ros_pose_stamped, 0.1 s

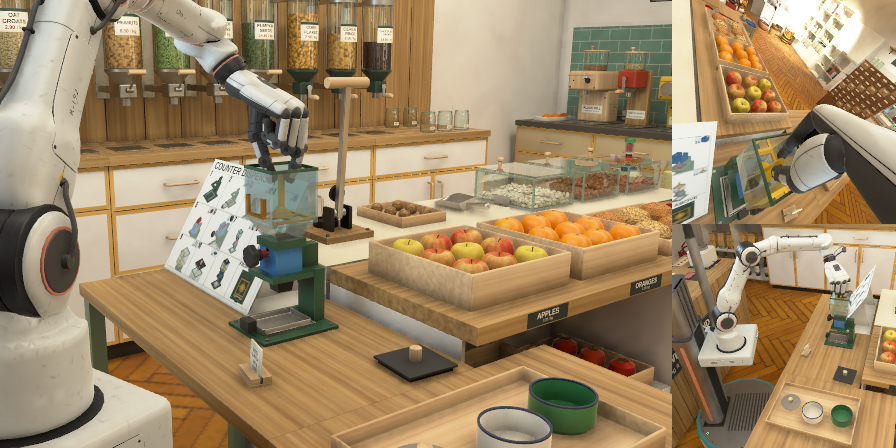R 681 141 308, 1 -3 -100, 44 -90 4, 4, tips 21 48 177, 23 82 179, 9 64 89, -14 61 79, -31 59 72. Base. Camera -333 -707 515, 79 57 -23, 58 -81 1
pose: {position: {x: 0.6806, y: 0.1414, z: 0.3084}, orientation: {x: 0.974, y: 0.224, z: 0.003, w: 0.018}}
gripper: {position: 0.0035}
thumb: {thumb_x: 0.0212, thumb_y: 0.0483, thumb_z: 0.1770}
index: {index_x: 0.0229, index_y: 0.0818, index_z: 0.1788}
middle: {middle_x: 0.0095, middle_y: 0.0643, middle_z: 0.0893}
ring: {ring_x: -0.0143, ring_y: 0.0611, ring_z: 0.0794}
little: {little_x: -0.0311, little_y: 0.0592, little_z: 0.0723}
base: {forward: 0.0000, left: 0.0000, turn_left: 0.000}

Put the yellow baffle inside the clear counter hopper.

pose: {position: {x: 0.6806, y: 0.1415, z: 0.3129}, orientation: {x: 0.974, y: 0.224, z: 0.003, w: 0.018}}
gripper: {position: 0.0114}
thumb: {thumb_x: 0.0212, thumb_y: 0.0428, thumb_z: 0.1760}
index: {index_x: 0.0218, index_y: 0.0893, index_z: 0.1778}
middle: {middle_x: 0.0094, middle_y: 0.0643, middle_z: 0.0928}
ring: {ring_x: -0.0143, ring_y: 0.0601, ring_z: 0.0814}
little: {little_x: -0.0311, little_y: 0.0582, little_z: 0.0743}
